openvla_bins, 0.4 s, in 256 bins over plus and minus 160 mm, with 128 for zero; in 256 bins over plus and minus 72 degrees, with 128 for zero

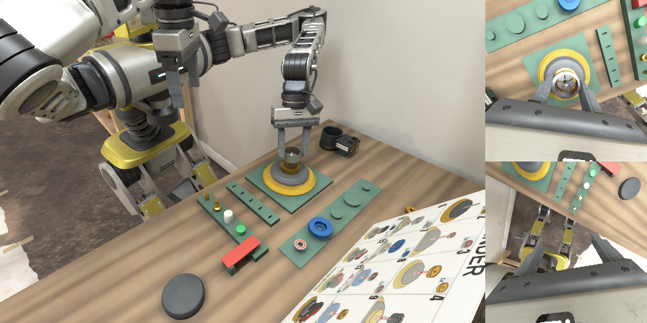R -115 -146 531, 1 78 63, -16 62 -77, 92. L 132 -26 675, 3 91 41, -100 7 -7, 49. Base. Camera 1289, -1 -78 -63

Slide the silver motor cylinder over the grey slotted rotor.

128 128 128 128 128 128 213 128 141 138 128 128 128 108 128 128 128
